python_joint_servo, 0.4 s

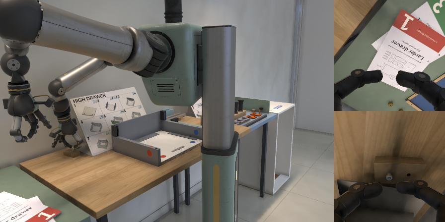R joints 90 -5 -125 56 -71 15 161, 592 -51 39, -3 -19 -98, 99 -12 0, 16, tips 0 -18 129, 23 103 129, 0 16 131, -23 103 129. L joints 130 66 -126 122 -82 13 67, 431 360 240, 1 -1 -100, -27 96 -1, 16, tips 0 18 129, 23 -103 129, 0 -16 130, -23 -103 129. Torso joints 752. Base. Camera -246 1009 521, 31 -92 -24, -95 -31 -4
right.servo_j([1.567, -0.093, -2.184, 0.982, -1.231, 0.261, 2.805])
right.gripper.move(0.016)
right.move_thumb(0.000, -0.018, 0.129)
right.move_index(0.023, 0.103, 0.129)
right.move_middle(0.000, 0.016, 0.131)
right.move_ring(-0.023, 0.103, 0.129)
left.servo_j([2.265, 1.158, -2.200, 2.129, -1.436, 0.224, 1.177])
left.gripper.move(0.016)
left.move_thumb(0.000, 0.018, 0.129)
left.move_index(0.023, -0.103, 0.129)
left.move_middle(0.000, -0.016, 0.130)
left.move_ring(-0.023, -0.103, 0.129)
torso.move(0.752)
base.move(0.000, 0.000, 0.000)

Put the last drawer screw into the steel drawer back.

right.servo_j([1.551, -0.086, -2.183, 0.978, -1.214, 0.247, 2.802])
right.gripper.move(0.017)
left.gripper.move(0.017)
